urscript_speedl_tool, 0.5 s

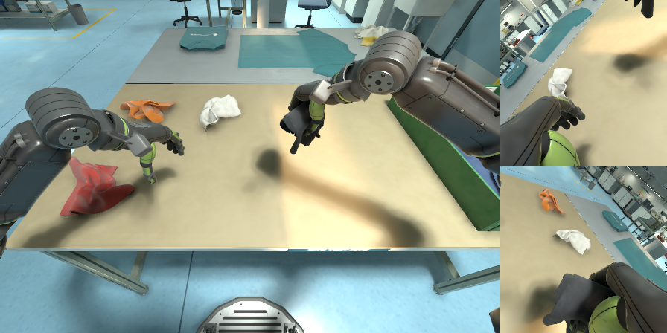R 125 324 401, -4 100 6, -51 -7 86, 24, tips 15 27 124, 21 66 125, 4 66 125, -13 67 121, -28 69 109. L -197 375 322, 0 100 -1, -41 -1 -91, 80, tips 15 1 124, 20 -94 125, 4 -94 125, -13 -95 122, -27 -95 107. Base. Head 0 50. Camera 1333, 0 77 64, 100 0 0

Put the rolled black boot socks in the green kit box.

speedl(in_tool([-0.001, -0.001, 0.000, 0.00, 0.00, 0.00]), a=5) # right
rq_move(194) # right
set_thumb([0.000, 0.000, 0.000]) # right
set_index([0.000, 0.000, 0.000]) # right
set_middle([0.000, 0.000, 0.000]) # right
set_ring([0.000, 0.000, 0.000]) # right
set_little([0.000, 0.000, 0.000]) # right
speedl(in_tool([0.001, 0.000, 0.000, 0.00, 0.00, 0.00]), a=5) # left
rq_move(43) # left
set_thumb([0.000, 0.000, 0.000]) # left
set_index([0.000, 0.000, 0.000]) # left
set_middle([0.000, 0.000, 0.000]) # left
set_ring([0.000, 0.000, 0.000]) # left
set_little([0.000, 0.000, 0.000]) # left
set_base([0.002, -0.044, 0.002])
set_head([0.00, 0.00])
